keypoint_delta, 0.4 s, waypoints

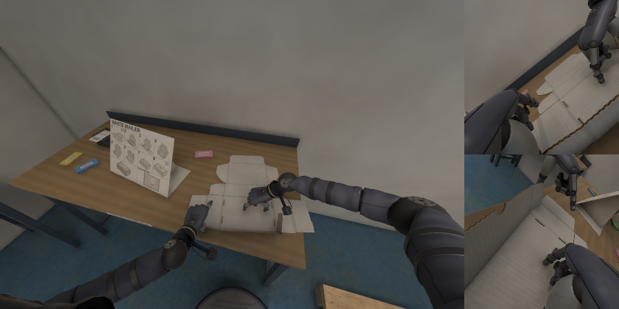R 107 665 343, 1 100 1, -100 1 6, 52, tips 14 3 124, 15 97 125, 6 44 74, -10 41 65, -21 39 59. L -103 629 294, 11 90 42, -21 43 -88, 72, tips 15 13 123, 15 -106 124, 6 -44 74, -9 -40 66, -21 -39 59. Base. Head 6 43. Camera 1481, 0 68 73, 100 0 0

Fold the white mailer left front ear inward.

R501524500516496496508504497t500499500i500495501m500500500r500500500l500500500 L499490565530496470529517468t501499500i500500500m500500499r500500500l500500500 B500500500
